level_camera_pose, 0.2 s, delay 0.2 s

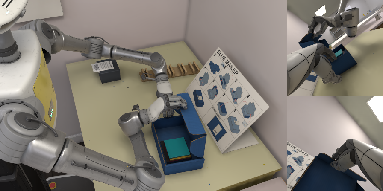R 163 839 788, 95 25 19, 25 -97 3, 0, tips 17 43 134, 26 56 135, 6 57 135, -11 57 130. L 104 1008 895, 10 86 -50, -17 51 85, 60, tips 12 -13 134, 24 -88 135, 7 -90 135, -11 -89 131. Base. Camera 1074, 0 71 71, 100 -1 0
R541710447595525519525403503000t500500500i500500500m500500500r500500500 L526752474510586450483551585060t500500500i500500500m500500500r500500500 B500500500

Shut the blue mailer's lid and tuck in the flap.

R541711447595526519526404505000t500499500i501499500m500499500r500499500 L526754474509587452483549586045m500508500
